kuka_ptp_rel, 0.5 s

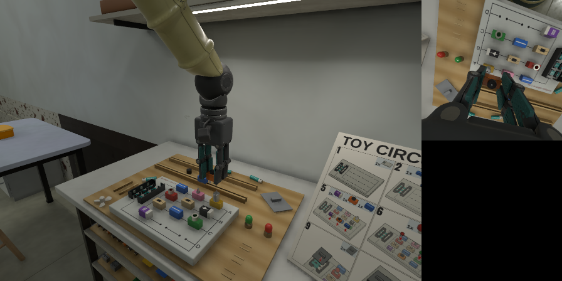R joints 138 9 -29 98 19 -42 -15, 704 -546 935, 0 -1 -100, 45 89 -1, 33. Torso joints 595. Camera 196 -602 1213, 93 12 -35, 13 -99 1

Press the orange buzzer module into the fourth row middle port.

PTP_REL {A1 4.22, A2 -3.36, A3 4.05, A4 15.90, A5 2.08, A6 11.39, A7 0.38}
GRIP(24.2)
